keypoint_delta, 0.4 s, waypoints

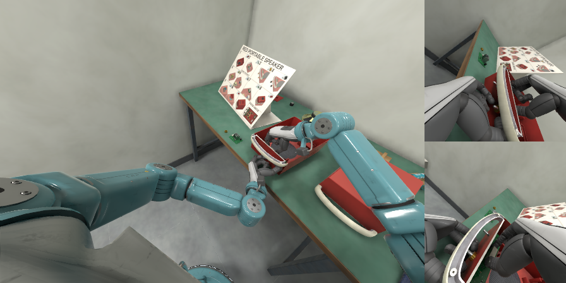R 235 428 365, 0 100 1, -53 -1 85, 8, tips 14 32 123, 15 66 125, 7 45 63. L 230 438 327, 87 -11 49, 42 -38 -82, 19, tips 16 -23 106, 17 -70 107, 6 -43 74. Base. Head 29 46. Camera 478, 0 72 69, 100 0 0

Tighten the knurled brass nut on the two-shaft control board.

R499512499496500504504500491t507543476i510456475m500500500 L502500501496503508500495496t501495500i500505500m500500500 B500500500
